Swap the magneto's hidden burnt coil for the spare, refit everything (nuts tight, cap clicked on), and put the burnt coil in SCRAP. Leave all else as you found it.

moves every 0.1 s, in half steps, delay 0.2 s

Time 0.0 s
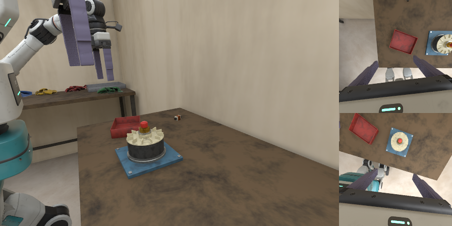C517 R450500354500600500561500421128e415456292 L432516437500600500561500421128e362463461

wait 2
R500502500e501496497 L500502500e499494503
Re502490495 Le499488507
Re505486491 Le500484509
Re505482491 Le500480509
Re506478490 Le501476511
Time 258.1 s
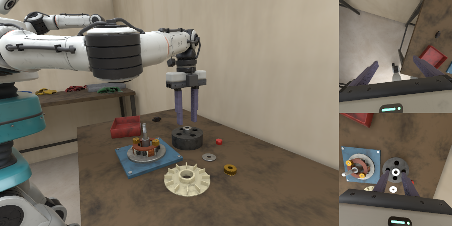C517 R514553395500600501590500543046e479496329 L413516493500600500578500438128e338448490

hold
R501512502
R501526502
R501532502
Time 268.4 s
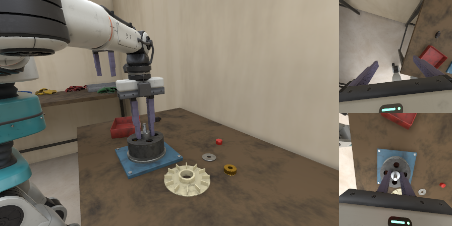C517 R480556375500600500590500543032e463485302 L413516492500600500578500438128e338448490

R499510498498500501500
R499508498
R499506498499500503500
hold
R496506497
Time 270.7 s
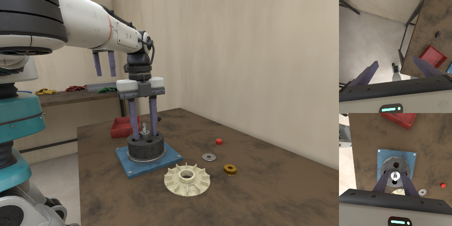C517 R480556375499600501590500543046e462485301 L413516492500600500578500438128e338448490

hold
R502478499499500498500
R502454499
R500432500
R504424496
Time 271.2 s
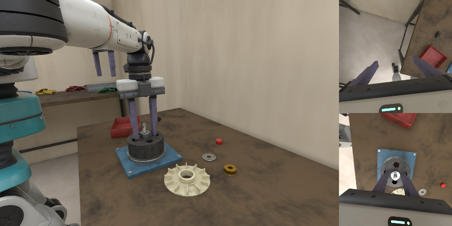C517 R480554375500600501590500543046e462485301 L413516492500600500578500438128e338448490

R520440477
R540468458
R551512446
R557548440
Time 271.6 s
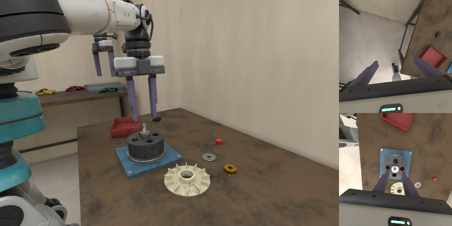C517 R482540373500600501590499543046e462485301 L413516493500600500578500438128e338448490

R558564438497498499500
R558566438e480496483
R556562441
R551558446
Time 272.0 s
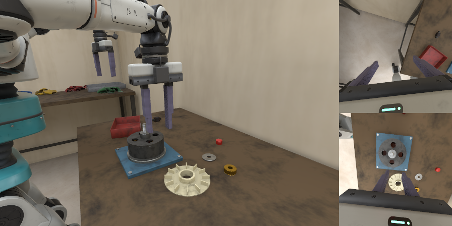C517 R494547360499600500590501544046e456481296 L413516492500600500578500438128e338448490

R544550454
R537538462
R525528474
R516518483
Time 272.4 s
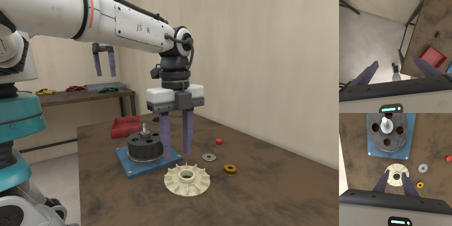C517 R505560348499600500590501544046e454481295 L413516492500600500578500438128e338448490

R509508491
hold
hold
hold
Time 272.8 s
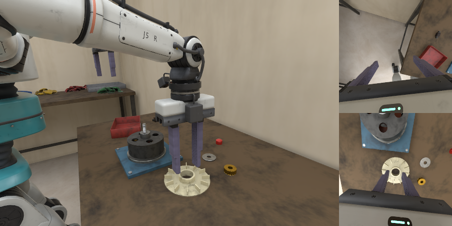C517 R509564344500600500590500544046e455481295 L413516493500600500578500438128e338448490

hold
R499516503502498499500
R499530503
R500530500
R499524498
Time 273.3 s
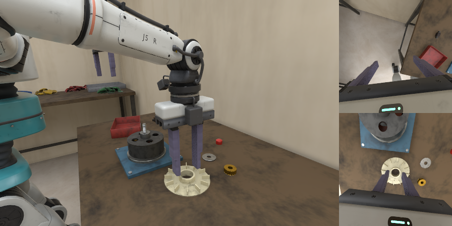C517 R509567344500600500589500545046e455481295 L413516493500600500578500438128e338448490

R500512500
hold
hold
R498500501500500500460
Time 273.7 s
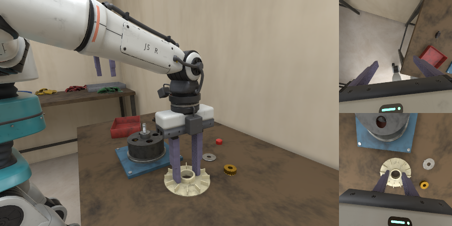C517 R509571344500600500589500545046e456481296 L413516492500600500578500438128e338448490

R498500501500500500460
R500500500500500500460
hold
hold
R500500500500500500490
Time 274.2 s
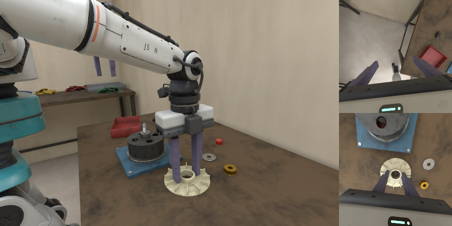C517 R509571344500600500589499545042e456481296 L413516492500600500578500438128e338448490

R500500500500500500490
R500500500500500500490
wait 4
R500478500
R498450501
R495422507
R487408515
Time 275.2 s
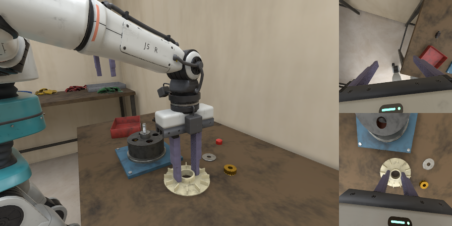C517 R509569344500600500589499545041e455481295 L413516492500600500578500438128e338448490

R469410531e496508496
R452420548e503510501
R440438563
R431454572499500503500
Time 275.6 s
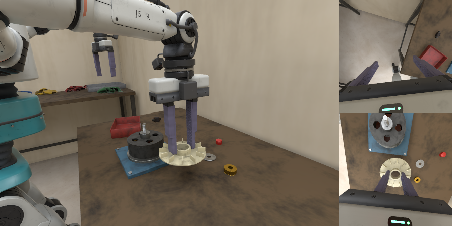C517 R506551348501600500589499545041e453481293 L413516493500600500578500438128e338448490

R428460576
R430466575
R436488570
R444512559
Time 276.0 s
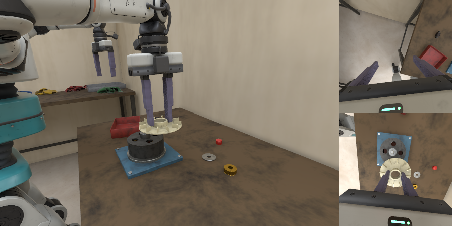C517 R491539363501600499589499545041e457482297 L413516493500600500578500438128e338448490

R468540534
R490556512
R498550501
R499532498
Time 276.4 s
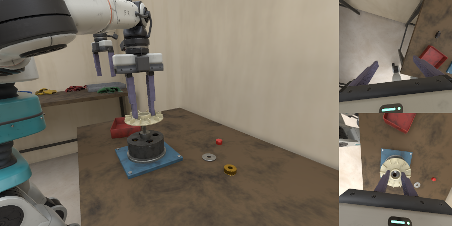C517 R480541375501600499589500545041e463485303 L413516493500600500578500438128e338448490

R500516500
hold
hold
hold
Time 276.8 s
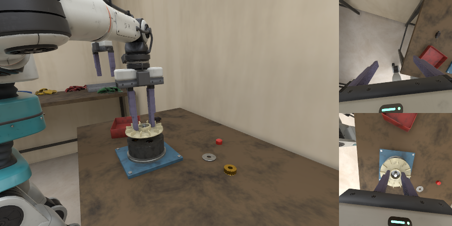C517 R480548375500600500589500545041e463484302 L413516492500600500578500438128e338448490

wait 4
R500502500
R500506500
R500508500
R500510500
R499512498
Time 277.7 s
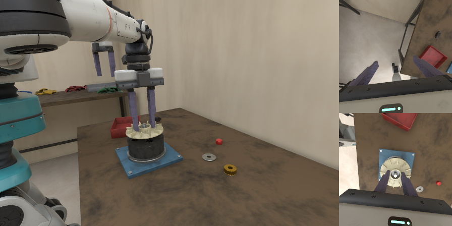C517 R480549375500600500589500545041e463484302 L413516493500600500578500438128e338448490

R499516498
R501520497
R501520497
R500510500
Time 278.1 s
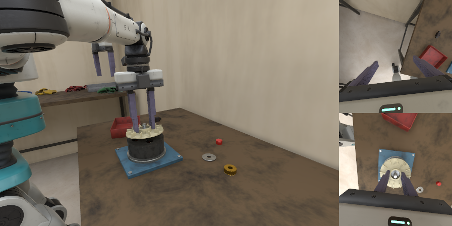C517 R480551375501600500589500545041e463484302 L413516493500600500578500438128e338448490

R500510500500500500510
R500508500500500500507 L500500500
hold
hold
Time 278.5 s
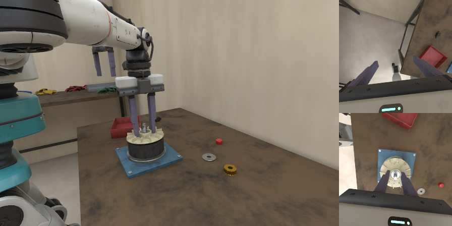C517 R480553375500600500589500545041e462484302 L413516492500600500578500438128e338448490

hold
hold
hold
hold
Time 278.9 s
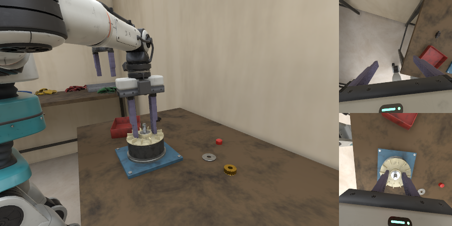C517 R480554375500600501589500545048e462484302 L413516492500600500578500438128e338448490

hold
R500496500
R500480500
R500460500
R500440500
R506432499500498500506
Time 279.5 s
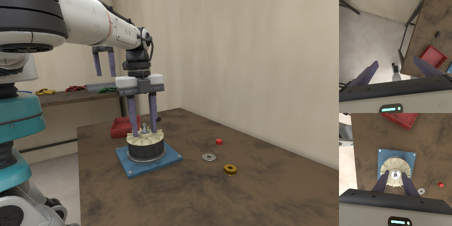C517 R480552375500600500589500545048e462484302 L413516492500600500578500438128e338448490

R533452495498492501500
R564482493498484501500
R582516491500476500500
R586538489500470500500
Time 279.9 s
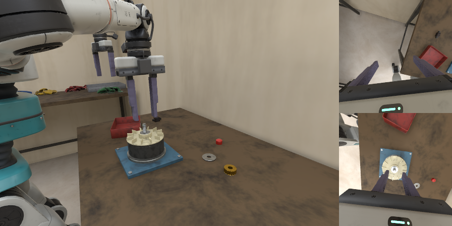C517 R483540374500600500588500547048e463485303 L413516492500600500578500438128e338448490

R588546488499466498500
R590548489501464497500
R589548487499464498500
R588548488499466498500
